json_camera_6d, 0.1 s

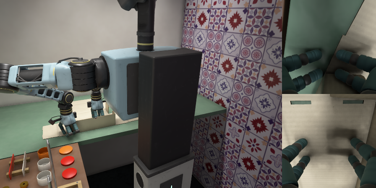R -254 153 1195, -1 93 37, 41 34 -85, 76, tips 19 -46 131, 19 46 131, -19 46 131, -19 -46 131. L -378 220 1072, -1 93 37, -70 -28 66, 20, tips 19 18 110, 19 -18 109, -19 -18 109, -19 18 109. Base. Camera 607, 1 -93 -37
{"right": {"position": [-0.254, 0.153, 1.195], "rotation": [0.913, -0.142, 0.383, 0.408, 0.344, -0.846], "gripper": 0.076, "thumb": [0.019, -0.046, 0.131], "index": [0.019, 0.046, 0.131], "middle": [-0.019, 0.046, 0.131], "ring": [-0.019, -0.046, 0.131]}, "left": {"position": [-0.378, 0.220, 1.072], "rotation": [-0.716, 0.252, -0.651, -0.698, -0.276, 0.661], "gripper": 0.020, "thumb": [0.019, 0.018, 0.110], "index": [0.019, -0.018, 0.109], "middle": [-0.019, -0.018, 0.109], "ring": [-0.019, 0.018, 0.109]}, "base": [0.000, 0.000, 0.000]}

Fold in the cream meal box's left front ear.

{"right": {"position": [-0.253, 0.165, 1.200], "rotation": [0.913, -0.141, 0.383, 0.408, 0.345, -0.845], "gripper": 0.061, "thumb": [0.019, -0.044, 0.131], "index": [0.019, 0.044, 0.131], "middle": [-0.019, 0.044, 0.132], "ring": [-0.019, -0.045, 0.132]}, "left": {"position": [-0.371, 0.215, 1.085], "rotation": [-0.900, 0.153, -0.407, -0.435, -0.340, 0.834], "gripper": 0.020, "thumb": [0.019, 0.018, 0.110], "index": [0.019, -0.018, 0.110], "middle": [-0.019, -0.018, 0.109], "ring": [-0.019, 0.018, 0.108]}, "base": [0.000, 0.000, 0.000]}
